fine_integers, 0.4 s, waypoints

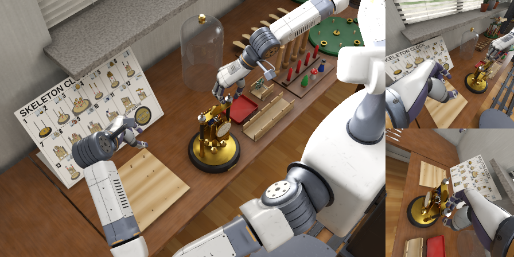R 481 -46 264, 0 -1 -100, 49 87 0, 29, tips 15 25 124, 24 69 125, 6 68 126, -10 41 65, -22 40 59. L 504 295 364, -24 -52 -82, -91 42 0, 21, tips 16 -22 124, 15 -72 126, 6 -43 74, -10 -40 66, -22 -39 59. Base. Camera -87 645 1322, 43 -40 -81, -70 -71 -2
48145,-4630,26414,7874,30358,-81,2905,1485,2468,12422,2414,6910,12501,619,6835,12556,-981,4073,6529,-2158,3961,5905,50414,29526,36375,13962,-21777,4389,2111,1555,-2176,12446,1547,-7245,12572,622,-4329,7419,-1006,-3994,6568,-2150,-3926,5941,0,0,0

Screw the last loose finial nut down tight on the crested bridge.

48159,-4673,26083,91,31427,-17,2169,1492,2814,12425,2416,6335,12504,618,6379,12518,-981,4024,6586,-2136,3959,5869,50437,29443,36353,13960,-21777,4383,2111,1586,-2166,12450,1541,-7224,12568,612,-4353,7383,-1009,-4000,6483,-2079,-3915,5813,-1,35,-2
